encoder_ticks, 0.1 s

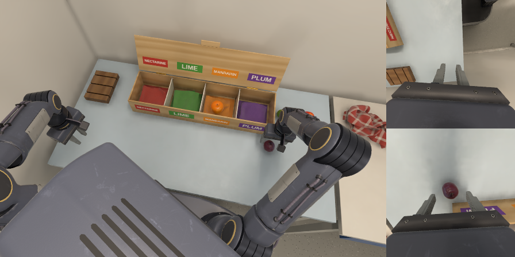R joints 11 39 -6 98 -24 41 3, 475 -318 75, 0 0 -100, 0 100 0, 76. L joints 25 -6 -5 117 -20 61 56, 282 401 242, 0 -1 -100, -98 20 0, 26. Torso joints 567. Base. Camera 37 -58 1003, 42 8 -90, 19 -98 0
2170,2486,1982,3158,1776,2516,2079,76,2333,1977,1987,3376,1820,2738,2689,26,567,0,0,2048

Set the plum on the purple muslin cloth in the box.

2176,2520,1974,3157,1770,2479,2085,76,2333,1977,1987,3376,1820,2738,2689,26,567,0,0,2048
